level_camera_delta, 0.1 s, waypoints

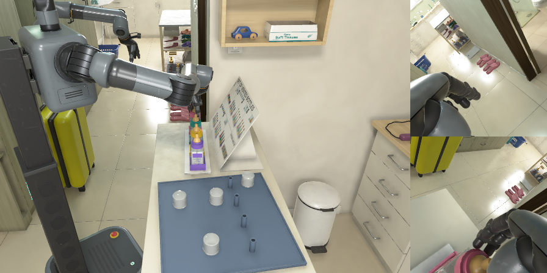R -48 651 1341, 6 99 -13, -38 15 91, 56, tips 17 11 124, 27 83 125, 6 83 124, -13 40 66. L -393 509 1706, 0 100 0, -6 0 -100, 96, tips 17 13 122, 29 -106 123, 6 -107 125, -18 -107 121. Camera 1627, 0 51 86, 100 0 0

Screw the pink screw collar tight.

R500500501500432501501t500499500i500500500m500500500r500500500 L500500500500500500500
